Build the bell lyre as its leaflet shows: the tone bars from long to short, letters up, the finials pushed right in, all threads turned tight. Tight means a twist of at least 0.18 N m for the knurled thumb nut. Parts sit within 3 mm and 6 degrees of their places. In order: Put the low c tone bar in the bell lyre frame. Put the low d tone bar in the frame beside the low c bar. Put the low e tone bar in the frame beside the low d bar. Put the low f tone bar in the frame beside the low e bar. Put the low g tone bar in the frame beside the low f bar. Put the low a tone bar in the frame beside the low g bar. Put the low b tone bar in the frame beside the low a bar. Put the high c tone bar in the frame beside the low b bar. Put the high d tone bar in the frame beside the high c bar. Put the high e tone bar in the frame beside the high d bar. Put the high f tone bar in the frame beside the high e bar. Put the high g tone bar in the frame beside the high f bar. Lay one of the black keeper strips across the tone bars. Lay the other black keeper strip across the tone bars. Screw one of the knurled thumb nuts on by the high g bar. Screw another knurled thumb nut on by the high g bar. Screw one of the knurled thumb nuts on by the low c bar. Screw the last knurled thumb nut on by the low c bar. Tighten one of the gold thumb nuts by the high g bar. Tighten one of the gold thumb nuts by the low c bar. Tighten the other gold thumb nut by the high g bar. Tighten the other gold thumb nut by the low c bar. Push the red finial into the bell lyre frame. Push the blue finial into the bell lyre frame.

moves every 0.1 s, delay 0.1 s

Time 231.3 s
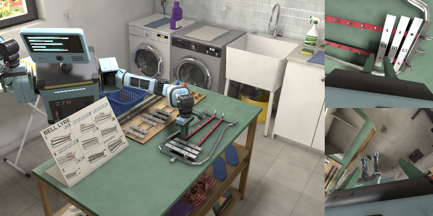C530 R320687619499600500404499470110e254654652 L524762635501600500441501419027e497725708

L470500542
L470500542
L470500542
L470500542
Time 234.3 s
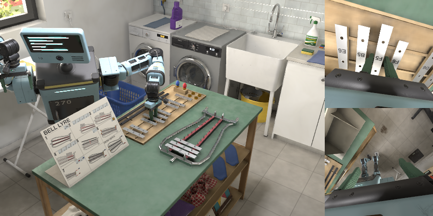C530 R320687619499600499404499470110e254654652 L482775694500600500441500419024e484704769

hold
hold
L500496500
L500490500
L503479497
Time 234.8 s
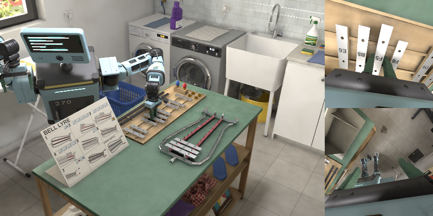C530 R320687619499600499404499470110e254654652 L482773694500600500441500419024e484704769

L507468492
L515469482
L526480470
L533491462
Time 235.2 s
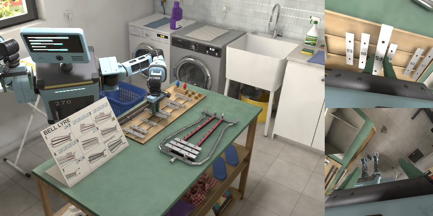C530 R320686619499600499404499470110e254654652 L489761686500600500441500419024e488706763

L535498459
L535500459
L535501460
L535501459
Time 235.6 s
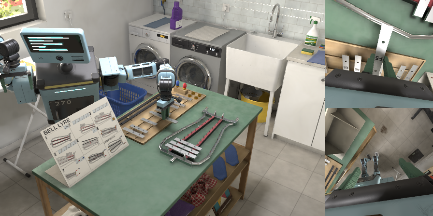C530 R320687619499600499404499470110e254654652 L504761669499600500441500419024e496715744

L535501459
L536500459e505517451
L536500459500500499500e501513450
L536500459e498508446
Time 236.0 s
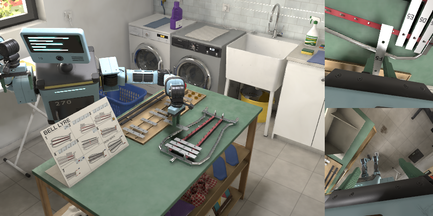C530 R320687619499600499404499470110e254654652 L519761651499600500441500419024e499723723

L535501460
L533503463
L529509468
L521513477
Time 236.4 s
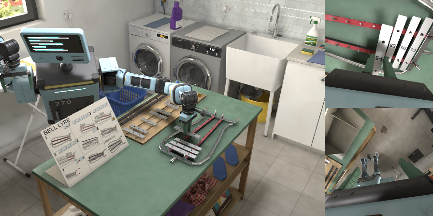C530 R320687619499600499404499470110e254654652 L533763635498600500441499419024e495724699

L511514489
L504510498
L502505501
hold
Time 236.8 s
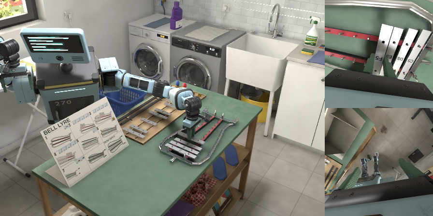C530 R320687619499600499404499470110e254654652 L536767633500600500441500419024e494725695

hold
hold
hold
L500501501500499500500
L500503501
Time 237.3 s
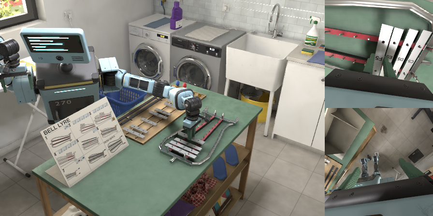C530 R320687619499600499404499470110e254654652 L536767633500600500441500419024e494725696

L500504500
L500505500
L500505500
L500505501
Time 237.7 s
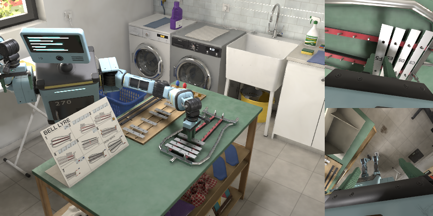C530 R320687619499600499404499470110e254654652 L536769633500600500442500419024e494726696

L500504501
L500504500
L500505500
L500505500
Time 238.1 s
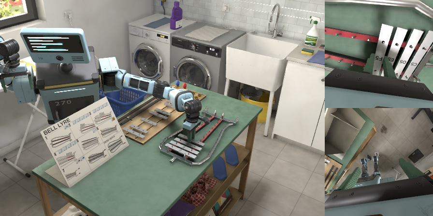C530 R320687619499600499404499470110e254654652 L536772633500600500442500419024e494727696

L500504500
L500503500
hold
hold
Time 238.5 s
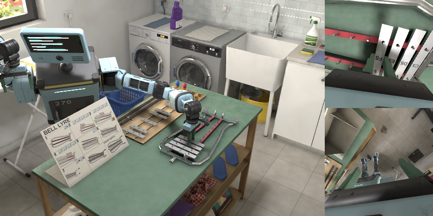C530 R320687619499600499404499470110e254654652 L536773633500600500442500419024e494727696

L500500500500500500510
L500500500500500500503
hold
L500498500
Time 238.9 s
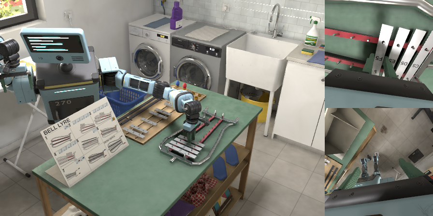C530 R320687619499600499404499470110e254654652 L536773633500600500442500419027e494727697

L500495500
L500493500
L500491500
L500489500
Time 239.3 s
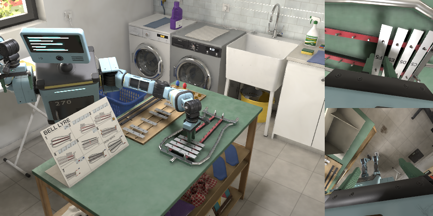C530 R320687619499600499404499470110e254654652 L536770633500600500442500419027e494726696

L497485501
L490480502
L479480505
L466488509
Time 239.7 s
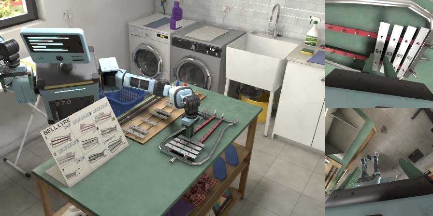C530 R320687619499600500404499470110e254654652 L531762634500600500442500419027e495724700

L456496513
L451499515501501501500
L450500514
L450500514
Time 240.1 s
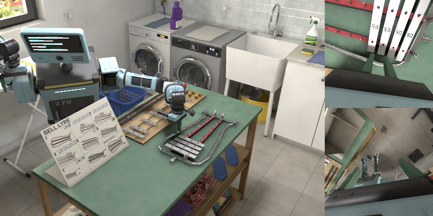C530 R320687619499600500404499470110e254654652 L511761639501600500441501419027e498726712

L450500514500500501500
L450500514
L450501514
L450500514
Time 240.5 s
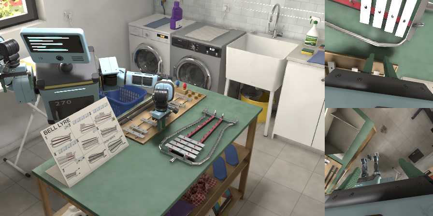C530 R320687619499600500404499470110e254654652 L490761645501600500441501419027e498726719

L450500514
L449500514e500498499
L450503513500501501500
L451507513
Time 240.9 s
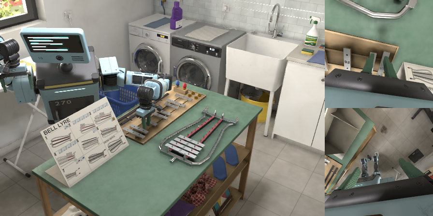C530 R320686619499600499404499470110e254654652 L468762651501600500441501420027e498725719

L456513512
L468516509
L481515505
L492508502
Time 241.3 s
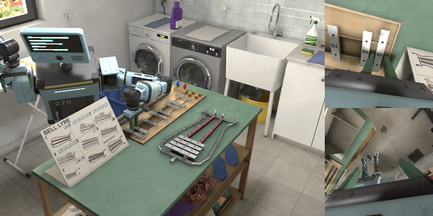C530 R320687619499600500404499470110e254654652 L455767655501600500440500420027e498728716

hold
hold
L501506499500500501511
L502512498
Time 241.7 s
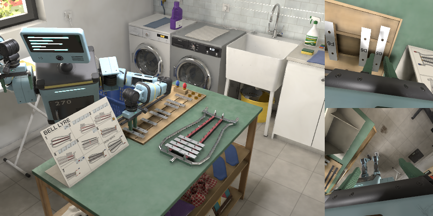C530 R320687619499600499404499470110e254654652 L454769655500600500440500420028e498729716

L502515499
L501513500
L500510500
L500506500
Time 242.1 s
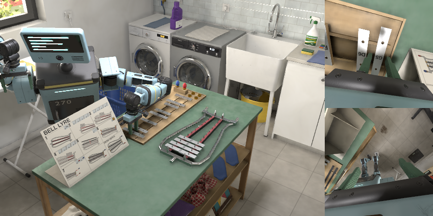C530 R320687619499600499404499470110e254654652 L454775655500600500440500420038e498731717

hold
hold
hold
L500500500501500500462
hold
